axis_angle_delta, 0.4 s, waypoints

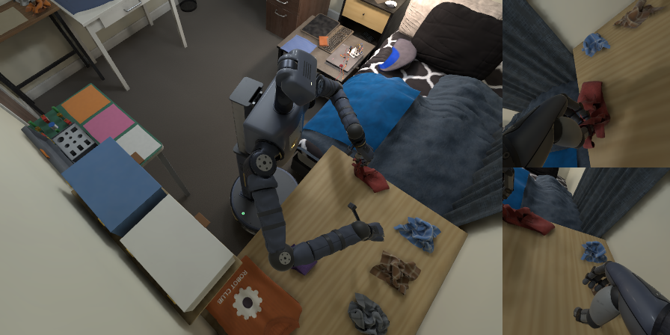R 565 -155 113, 0 0 -100, 75 66 0, 45, tips 15 17 125, 21 77 126, 4 77 125, -13 78 122, -28 79 109. L 430 197 58, -5 0 -100, -100 3 5, 0, tips 17 -44 122, 22 -59 125, 3 -51 125, -12 -51 122, -28 -53 109. Base. Camera 280 -610 1310, -24 37 -90, 87 49 -3

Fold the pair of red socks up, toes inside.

right position: 0.0 0.0 0.0; gripper: 4.6; thumb: 0.0 -0.1 0.0; index: 0.0 0.1 -0.1; middle: 0.0 0.0 0.0; ring: 0.0 0.0 0.0; little: 0.0 0.0 0.0
left position: 3.0 -0.1 1.9; rotation: 0.03 0.91 -0.42 3.1; thumb: 0.2 -2.6 -1.4; index: -0.2 1.4 -0.6; middle: 0.2 1.0 -0.5; ring: 0.0 0.1 0.0; little: 0.0 0.0 0.0
base: 0.0 0.0 0.0
